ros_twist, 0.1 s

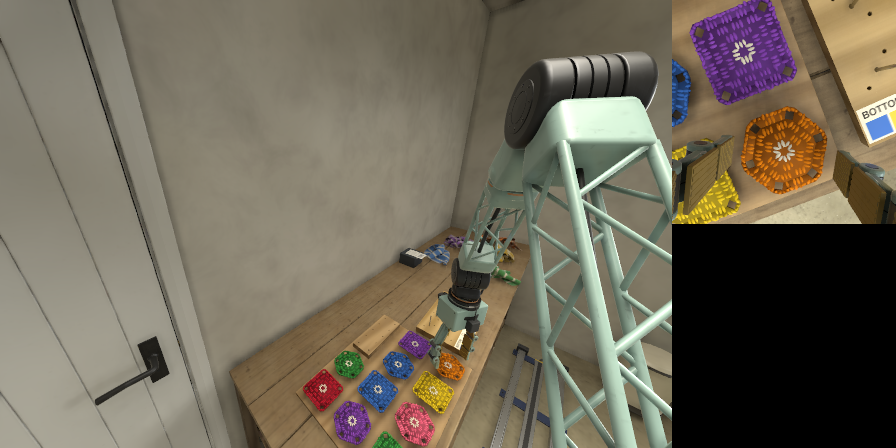R 652 -190 69, 0 0 -100, 26 -97 0, 111. Base. Camera 73 210 776, 94 0 -34, 0 -100 0

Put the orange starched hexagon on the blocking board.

twist: {linear: {x: 0.000, y: 0.000, z: -0.070}, angular: {x: 0.00, y: 0.00, z: 0.00}}
gripper: {position: 0.111}
cmd_vel: {linear: {x: 0.000, y: 0.000}, angular: {z: 0.00}}
